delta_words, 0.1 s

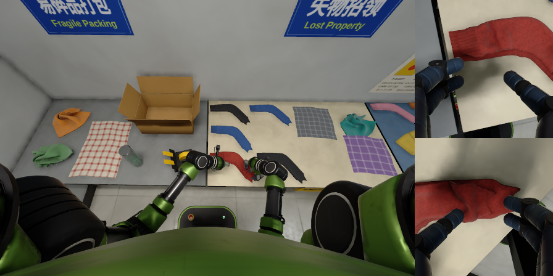R 240 900 262, -2 100 3, 61 3 -80, 46, tips 0 -32 145, 12 31 146, -12 31 147. L 57 856 309, 15 91 39, 96 -4 -27, 46, tips 0 32 145, 12 -31 147, -12 -31 146. Base. Head 0 62. Camera 1747, 0 88 47, 100 0 0

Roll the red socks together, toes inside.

R right 3 away 1 open 1t500500500i500500500m500501500 L right 2 away 1 tipaway 0 open 1t500500500i500500500m500500500 B499501500 E501500
